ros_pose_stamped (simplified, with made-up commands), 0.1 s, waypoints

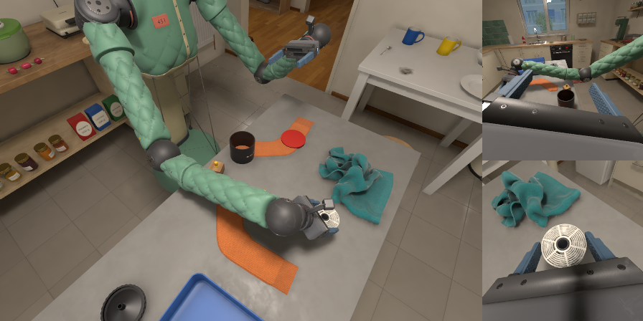R 1047 -271 68, 38 67 -64, 87 -50 -1, 83. L 695 28 307, -9 -99 -7, -95 11 -28, 110. Camera 1041 -669 729, -38 49 -78, 79 61 0
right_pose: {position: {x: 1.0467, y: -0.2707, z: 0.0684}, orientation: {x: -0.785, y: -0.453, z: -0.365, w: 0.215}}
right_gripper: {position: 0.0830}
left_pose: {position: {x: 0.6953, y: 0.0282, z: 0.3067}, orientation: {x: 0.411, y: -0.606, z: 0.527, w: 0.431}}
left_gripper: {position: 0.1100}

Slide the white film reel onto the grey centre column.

right_pose: {position: {x: 1.0470, y: -0.2710, z: 0.0493}, orientation: {x: -0.784, y: -0.453, z: -0.368, w: 0.211}}
right_gripper: {position: 0.0771}
left_pose: {position: {x: 0.6951, y: 0.0276, z: 0.3065}, orientation: {x: 0.410, y: -0.606, z: 0.528, w: 0.432}}
